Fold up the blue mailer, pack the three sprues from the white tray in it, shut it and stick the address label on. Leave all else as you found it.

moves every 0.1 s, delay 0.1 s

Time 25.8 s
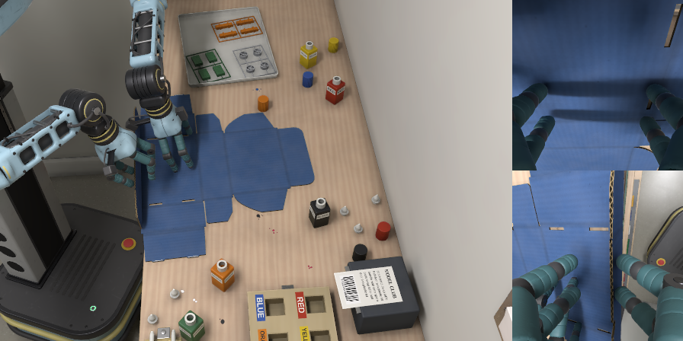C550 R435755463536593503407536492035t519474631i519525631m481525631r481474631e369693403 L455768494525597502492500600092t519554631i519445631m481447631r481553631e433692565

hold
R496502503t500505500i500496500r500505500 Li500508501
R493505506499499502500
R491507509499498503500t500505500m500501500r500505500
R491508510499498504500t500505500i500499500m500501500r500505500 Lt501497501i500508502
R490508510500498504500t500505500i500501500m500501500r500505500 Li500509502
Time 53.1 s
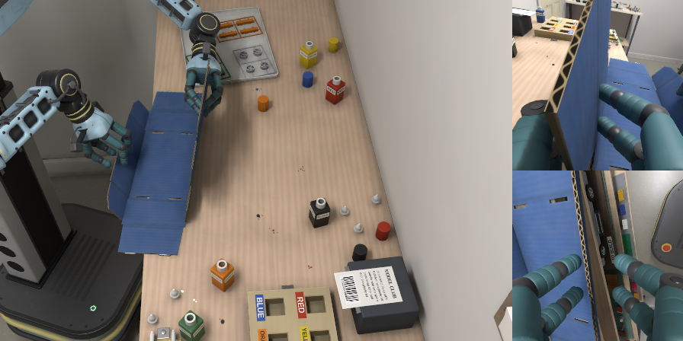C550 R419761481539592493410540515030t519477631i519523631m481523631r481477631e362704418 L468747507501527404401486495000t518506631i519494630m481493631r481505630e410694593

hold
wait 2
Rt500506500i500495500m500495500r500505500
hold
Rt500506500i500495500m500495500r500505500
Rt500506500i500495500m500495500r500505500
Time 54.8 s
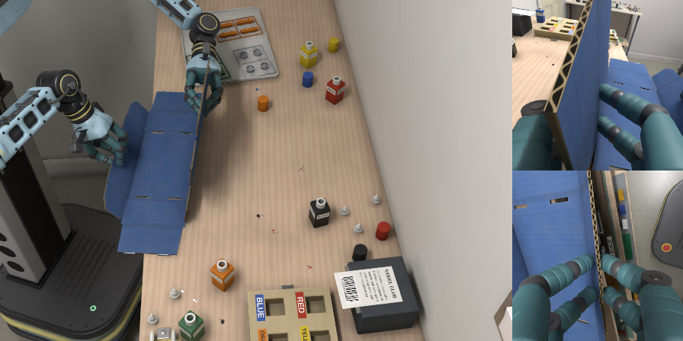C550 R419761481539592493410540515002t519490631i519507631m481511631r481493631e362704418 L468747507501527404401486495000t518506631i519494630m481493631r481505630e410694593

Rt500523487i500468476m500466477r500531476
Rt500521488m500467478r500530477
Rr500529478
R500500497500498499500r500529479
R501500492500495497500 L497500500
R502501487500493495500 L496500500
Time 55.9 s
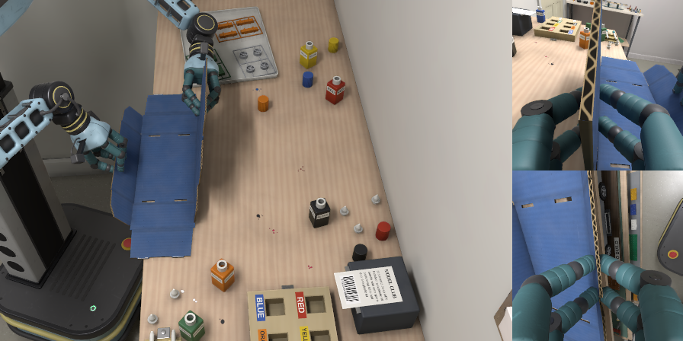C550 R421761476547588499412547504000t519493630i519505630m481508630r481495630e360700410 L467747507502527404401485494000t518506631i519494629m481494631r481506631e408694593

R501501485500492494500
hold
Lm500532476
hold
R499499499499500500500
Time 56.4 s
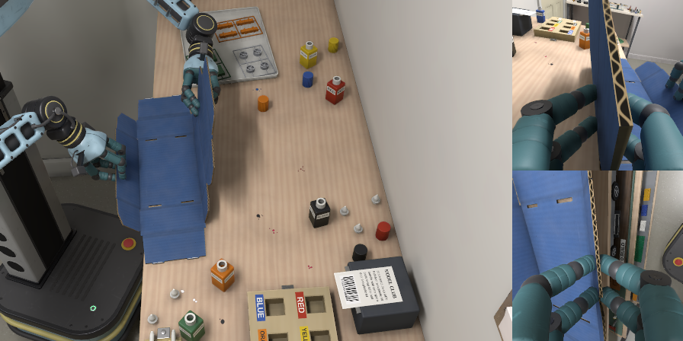C550 R422762471553585504416553495000t519493630i519505630m481508630r481495630e358697403 L466747507502527404401485494000t518507631i519494629m481495630r481507631e408694593

hold
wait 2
R498500499500500500500t500510495i500483491m500482491r500516491
Rt500499500i500499500m500501500r500501500 L499499501501500499500
Rt500498500i500502500m500502500r500498500
Rt500496500i500504500m500504500r500496500 Lr500465474
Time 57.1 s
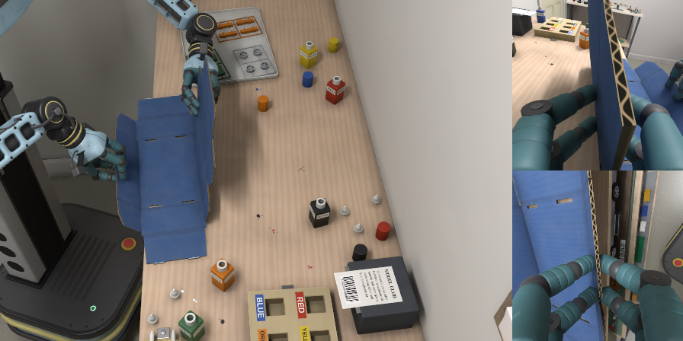C550 R422762470553585504416553495000t519491630i519506631m481509631r481494631e358697403 L466747507502527404401485494000t518507631i519494629m481495630r481507631e408694593

R499499500t500491500i500512499m500509499r500489499 L499500500
Rt500489501i500512500m500509500r500487500
Rt500494501i500509500m500507500r500490500
Rm500503501r500496501
R500500499500499501500
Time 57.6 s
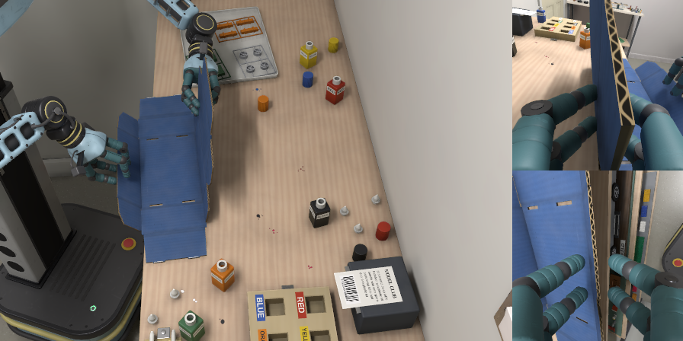C550 R422762470553585503415553495021t519481631i519518631m481519631r481481630e358697403 L467747507502527404401486494000t518507631i519494629m481495630r481507631e408694593

R503499498500499504500
R505499497499498506500
R506498496499498507500
R507498496499498508500
R507498496500498509500e510499501
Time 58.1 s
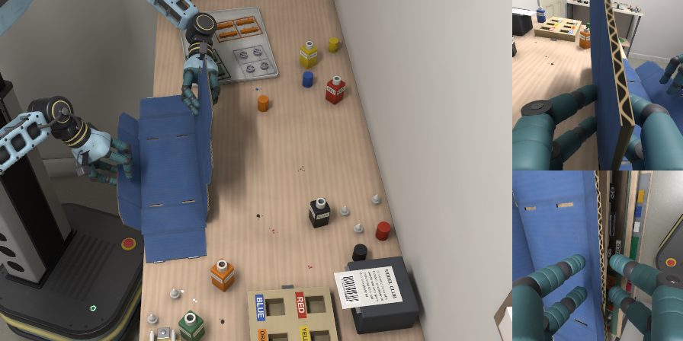C550 R423762470549587504413549493022t519481631i519519631m481519631r481481631e360696403 L466747507502527404401486494000t518507631i519494629m481495630r481507631e408694593

R506498497500498507500
hold
hold
R499500499
hold
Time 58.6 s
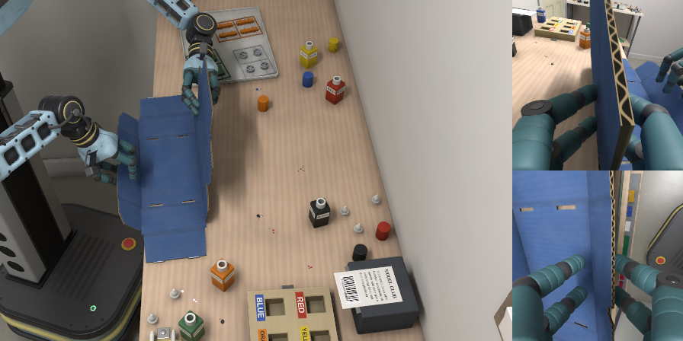C550 R425761469541591505409541491022t519481631i519519631m481519631r481481631e363696403 L466747507502527404401486494000t518507631i519494629m481495630r481507631e408694593

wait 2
R498502498500499493500t500504500i500496500m500495500r500505500
R497503496501498486500
R496505495502497481500t500505500i500496500m500494500r500505500
R496505495503497480500t500505500i500496500m500494500r500505500
R496503497502497485500t500505500i500496500m500494500r500505500 Lr500465473
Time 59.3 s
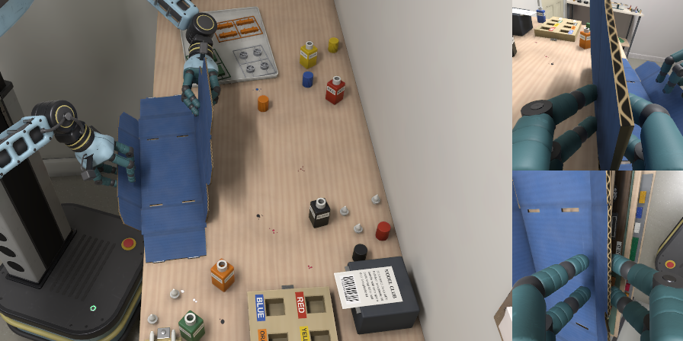C550 R425762468551586506415551490014t519485631i519516631m481515631r481485631e359695402 L467747507502527404401486494000t518507631i519494629m481495630r481507631e408694593

R497502498t500505500i500496500m500494500r500505500
Rt500505500i500496500m500494500r500505500
Rt500505500i500496500m500494500r500505500
Rt500505500i500496500m500499500r500505500
Rt500499500i500496500r500500499
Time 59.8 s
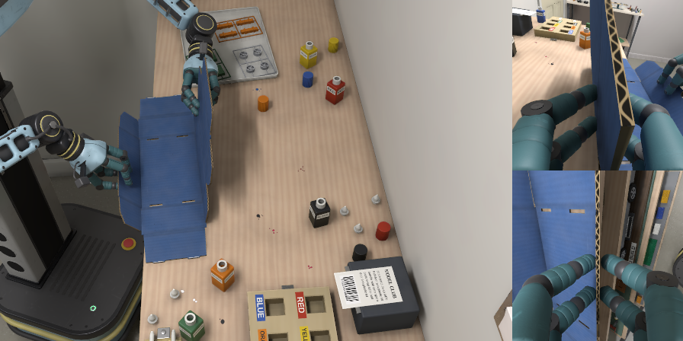C550 R425763467561579509422562489002t519492631i519510631m481508632r481491632e354695400 L466747507502527404401486494000t518507631i519494629m481494630r481507631e408694593

Rt500501499i500499500m500496498r500502499
Rt500510495i500487494m500482492r500515493 Li500532474
Rt500519490i500476486m500471483r500528484
Rt500524485i500468477m500464474r500535475
Rt500523486i500469478 Lt500486494i500526482m500525484r500472481
R498499501500501501500r500533476 L501500500500500502500t500495498i500510495m500509496r500489495
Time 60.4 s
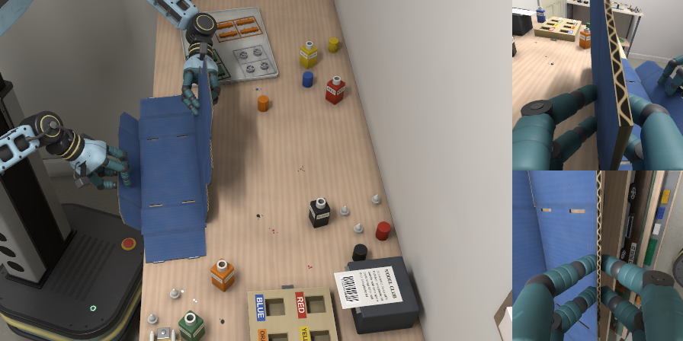C550 R425763467561579509422562488000t519494630i519507630m481507631r481494631e354695400 L466747507502527404401486494000t518507631i519494629m481495630r481507631e408694593

R497498502500502502500 L503500501500500505500t500501500i500499500m500499500r500501500
R496498503500503503500 L504501501500500507500t500503500i500497500m500497500r500503500
R496498504500503503500 L505501500500500508500t500505500i500496500m500495500r500505500
R496499504500503503500 L505501500500500508500t500518499i500482500m500483499r500516499
R495499504500503503500 L505501500500500508500t500517499i500479501m500482500r500517499
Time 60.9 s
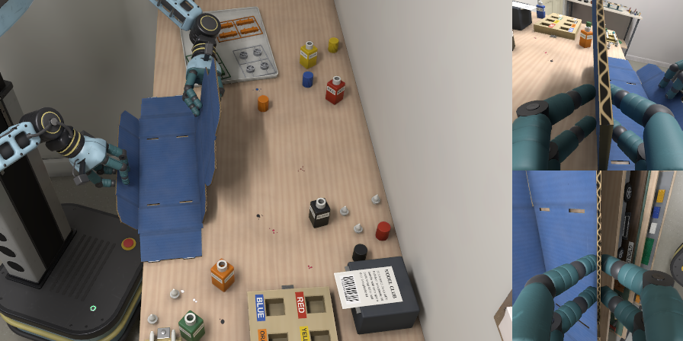C550 R424763468559580507420559490000t519495630i519507630m481507631r481494631e355695401 L468748507500527404403478494005t518511632i519490630m481490631r481511632e410694592

R495499504500503503500 L505501500500500508500i500484501m500486500r500513499
R496498504500503503500 L505501501499500508500t500504500r500506500
R496498504500503503500 L505502502499500508500
R496499504500503503500 L505502504499500509500
L505502507500500510500i500501500
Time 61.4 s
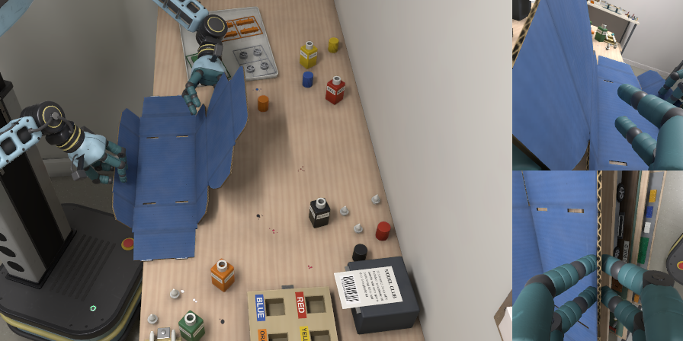C550 R422763469556583504417556494000t519495630i519507630m481507631r481494631e355696403 L470749507497526403406467494038t519526631i519472631m481474631r481526631e413695590

L506502510500500510500i500502500
L505502513500500509500
L504501517500500507500
L502499528500500505500e504492508
L501496539e501489514
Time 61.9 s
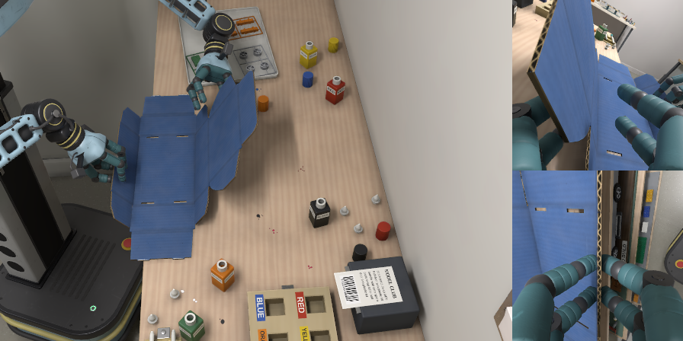C550 R422763470555584504416555495000t519495630i519507630m481507631r481494631e356697404 L473750512494525403411456494036t519526631i519474631m481474631r481526631e416694588

L500495550500500502500e500487518
L500494552
L499495540
R499499500
hold
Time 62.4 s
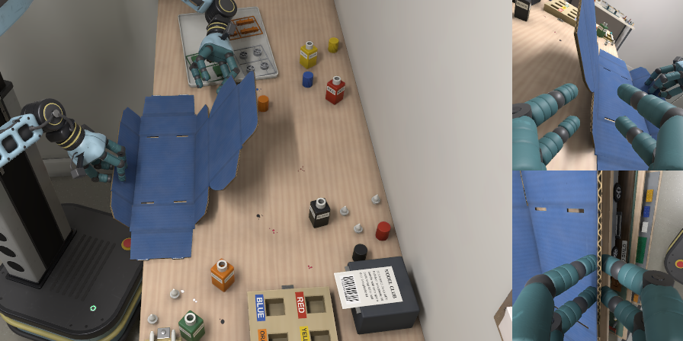C550 R422763470555584504416555495000t519495630i519507630m481507631r481494631e356697404 L473748530493525403412453494036t519526631i519474631m481474631r481526631e416690595

hold
hold
L499501500503502494500t500494500i500505500m500506500r500494500
Rt500521488i500469478 L500504500507504487500t500488500i500511500m500512500r500488500
L500505500510506482500t500496500i500503500m500503500r500497500
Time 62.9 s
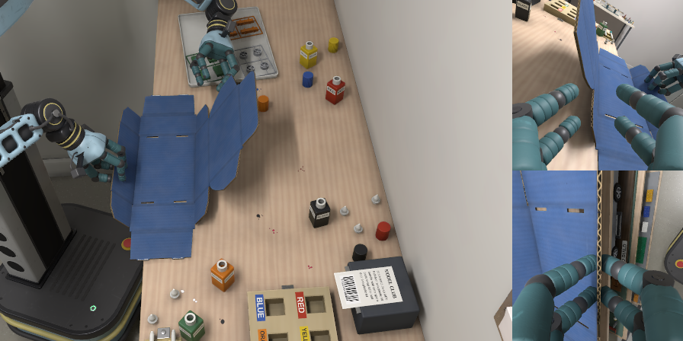C550 R422762470555584504416555495000t519495630i519507630m481507631r481494631e356697404 L473748531493526404410456494031t519523631i519476631m481476631r481524631e416689595

L500506499512507480500t500493498i500511497m500511497r500488497
L500506500512507479500t500497500i500504500m500504500r500496500
L500506500512507478500r500496500
L500505500512507478500t500500501i500500501m500499501r500501501
L500505500512507478500t500492497i500511496m500512496r500488496
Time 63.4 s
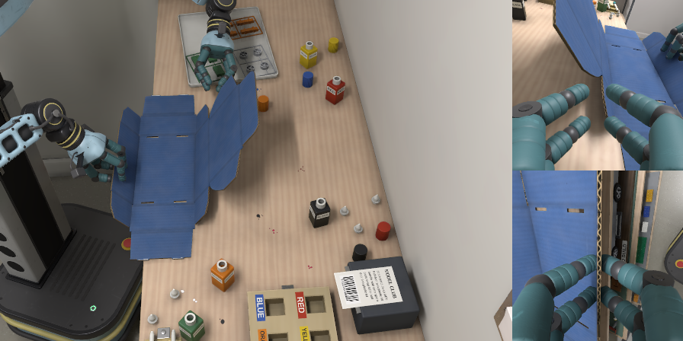C550 R422762470555584504416555495000t519494630i519507630m481507631r481494631e356697404 L474751531494543410401483498015t519515631i519484631m481485631r481515631e415687599

L500506500512508479500t500499500i500501500m500501500r500499500
L500506500512508479500i500500501r500501501
L500506499512507479500m500495502r500505502
L499506499512507478500
L499506499512507478500t500501500
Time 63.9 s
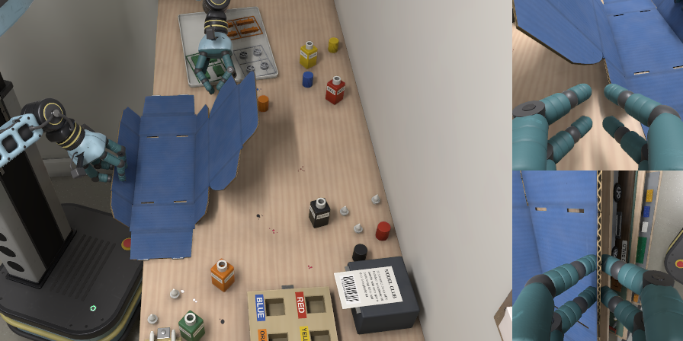C550 R422762470555584504416555495000t519494630i519507630m481507631r481494631e356697404 L474754532500558419401512508011t519514631i519486631m481487631r481513631e414684602

L499506499512507478500e499489509
L500506500512507479500
L500506500512507479500
L500506500512507479500
L499506499512507478500
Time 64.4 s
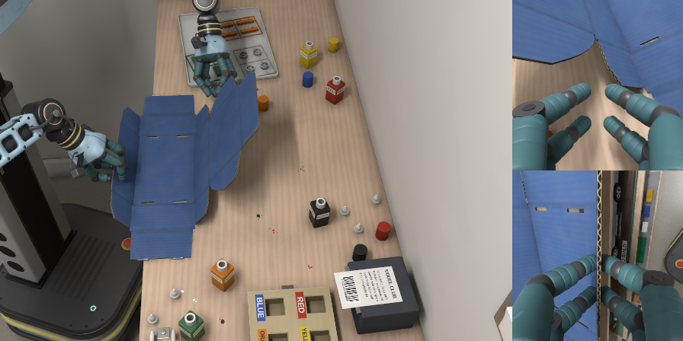C550 R422762470555584504416555495000t519494630i519507630m481507631r481494631e356697404 L475757532511568428409536520013t519515631i519486631m481486631r481514631e413680606

L499506500512507478500
L499506500512507479500
L499506500512507479500
L499506499512507479500
L499506499512507478500
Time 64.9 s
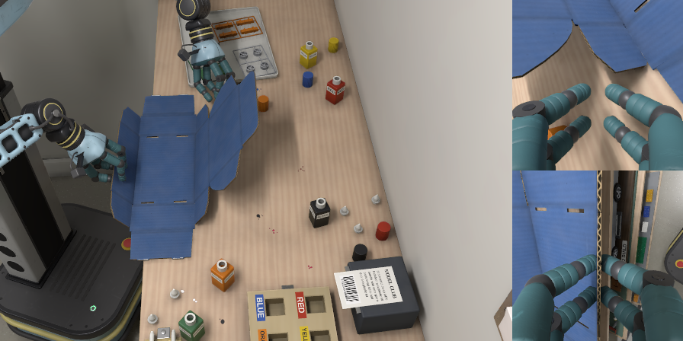C550 R422762470555584504416555495000t519494630i519507630m481507631r481494631e356697404 L475761532527575439427557538013t519515631i519486631m481486631r481514631e412677608

L499507499512507478500
L498507499512508478500
L499507499512508479500
L499507499512507479500
L499507498512506480500
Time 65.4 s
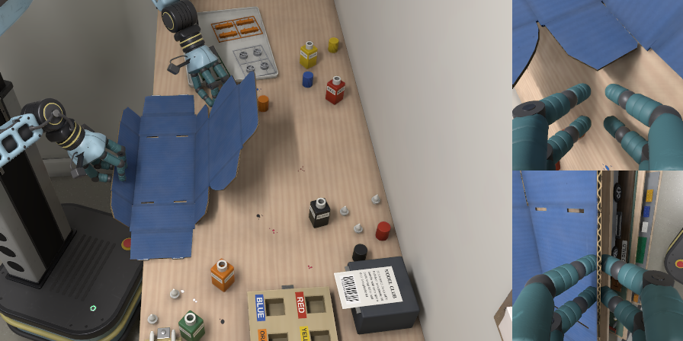C550 R422762470555584504416555495000t519494630i519507630m481507631r481494631e356697404 L475764532543574448451568555013t519515631i519486631m481486631r481514631e408681607

L496505494509504484500
L494503489506503489500
L491501486
L489500487
Ri500468477 L484498492
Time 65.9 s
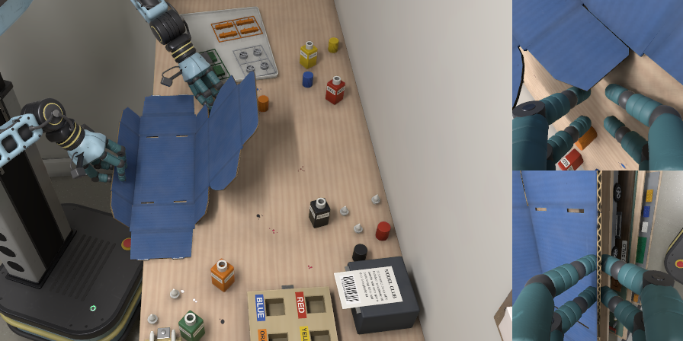C550 R422762470555584504416555495000t519494630i519507630m481507631r481494631e356697404 L474765529553570452466569564013t519515631i519486631m481486631r481514631e398689602

L478496496
L473494496
L471491492
L473489487501502501500
L476488482502505502500
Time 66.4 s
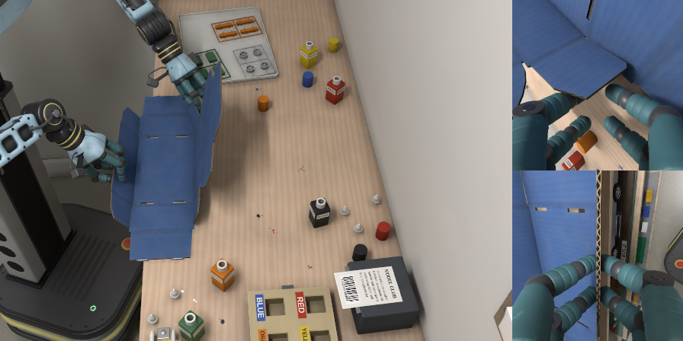C550 R422762470554584504416555495000t519495630i519507630m481507631r481494631e356697404 L465763526553570452466569564013t519515631i519486631m481486631r481514631e390690602

L482488476502508504500i500499500
L486490473503511506500
L489493472503512507500
L489496472504513508500
L486499473504514508500
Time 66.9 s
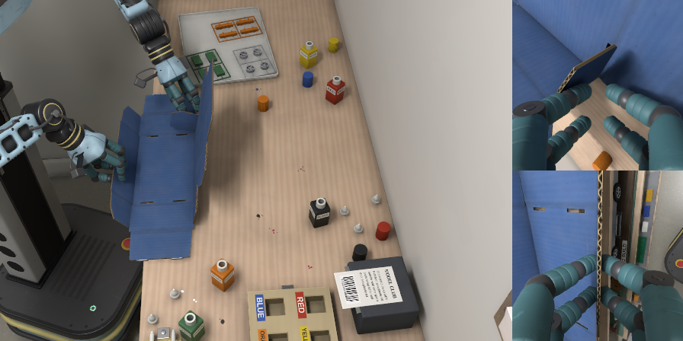C550 R422762470555584504416555495000t519495630i519507630m481506631r481494631e356697404 L459760516542575449470565570012t519515631i519487631m481486631r481514631e393690602

L483501474505515508500i500497501
L482502476505514508500
L484503478504513508500i500497501
R499500500500499500500 L492504479503509506500
L500506480i500499500
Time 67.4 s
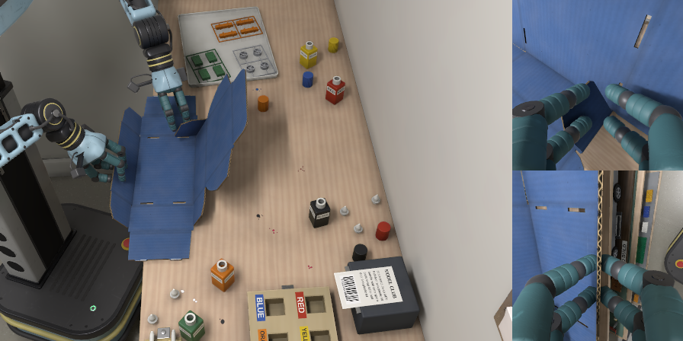C550 R422762470555584503416555495000t519495630i519507630m481506631r481494631e356697404 L452761507524582448477557579014t519515631i519485631m481487631r481514631e403691599

L507507482i500501500
L511508484
L513509486500501500500m500498501
L511508490m500497501
L497500499
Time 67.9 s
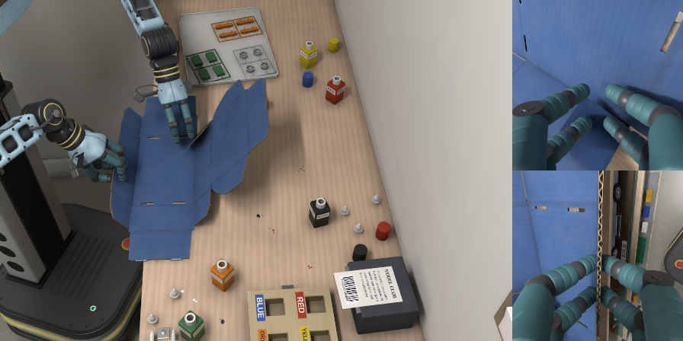C550 R422763470554584503416555495000t519495630i519507630m481506631r481494631e356697404 L456764500521583448479556580013t519515631i519485631m481486631r481514631e407695592

Rt500520489i500468476r500534475 L481491509
L467485516
L464483518
L472487513
L484493507m500500499
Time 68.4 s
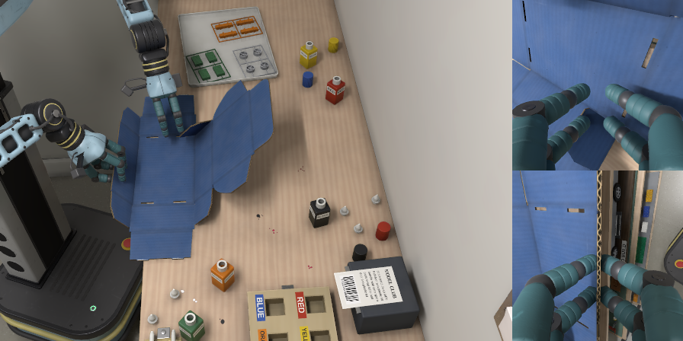C550 R422762470554584504416555494000t519494630i519507630m481506631r481494631e356697404 L448760504521583448479556580013t519515631i519485631m481485631r481514631e404693597

L493497503m500501500
hold
Lm500501500
hold
L497499503499501500500
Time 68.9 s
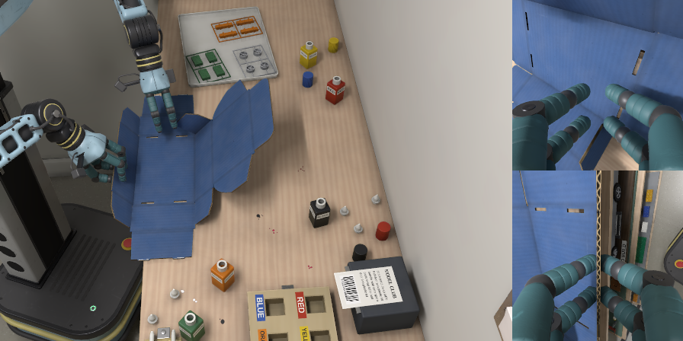C550 R422763470554584504416555494000t519494630i519507630m481506631r481494631e356697404 L445759505521583448479556580013t519515631i519485631m481485631r481514631e402691600

L487500518498505501500
L475500535497509502500
L466500549496513502500
L461499554495514503500
L461500552495514503500
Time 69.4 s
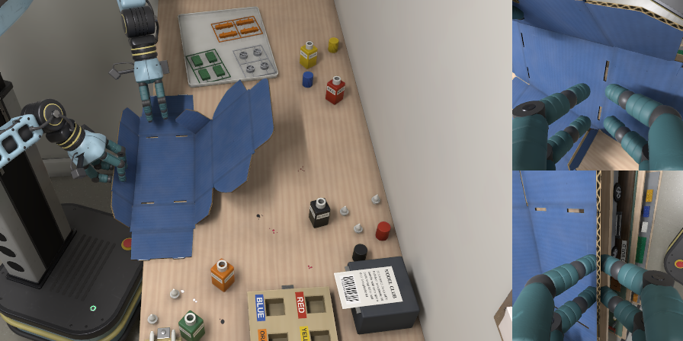C550 R422763470554584504416555494000t519494630i519507630m481506631r481494631e356697404 L437759516514581443486558580013t519515631i519485631m481485631r481514631e403682608

L463502547496512503500
L462507535497509502500
L460512524
L458515513
L459516505
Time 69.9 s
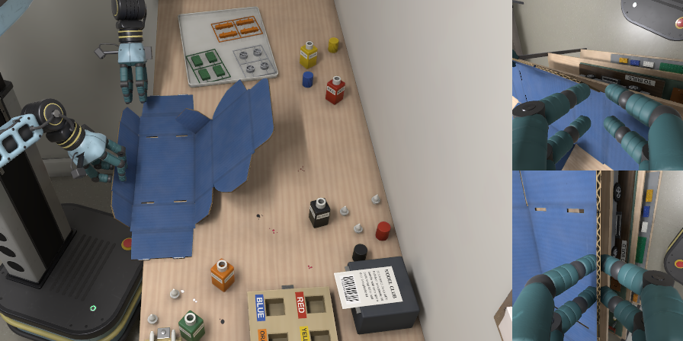C550 R422763470554584504416555494000t519494630i519507630m481506631r481494631e356697404 L424761530504579438495562578013t519515631i519485631m481485631r481514631e407664617

L464513495
L471509487
L479505482
L487503481
L497501479
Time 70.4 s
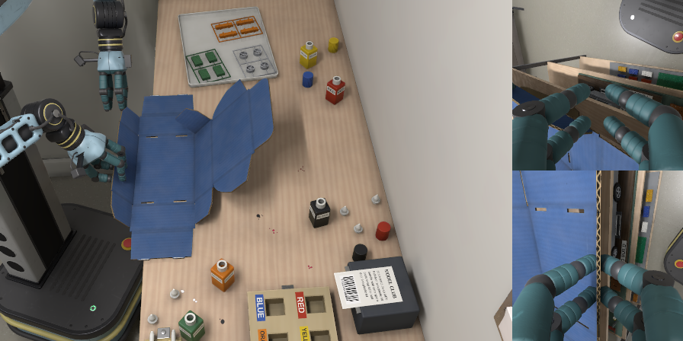C550 R422762470554584504416555494000t519494630i519507630m481506631r481494631e356697404 L410766528503578438495562578013t519515631i519485631m481485631r481514631e397670616

L505500479
L511498484
L515497492
L519494498
L524491499
